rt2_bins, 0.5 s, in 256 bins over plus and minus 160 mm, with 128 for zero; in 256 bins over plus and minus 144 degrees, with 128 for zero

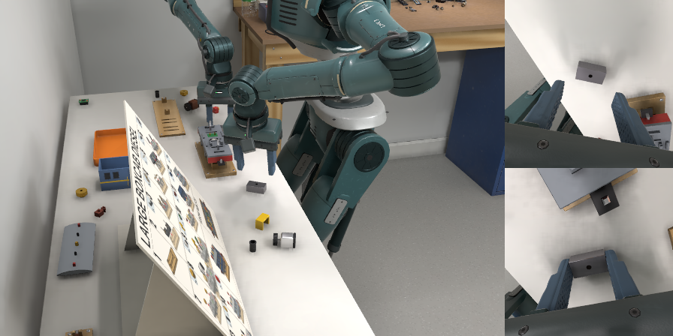R 288 -1 866, 0 0 -100, 97 -23 0, 40. L 265 308 913, -13 -22 -97, 86 -51 0, 58. Base. Camera 506 1295 1485, -20 -85 -49, -97 23 0

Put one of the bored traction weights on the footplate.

0 128 129 147 128 128 128 186 128 128 128 128 128 128 120 128 128 128
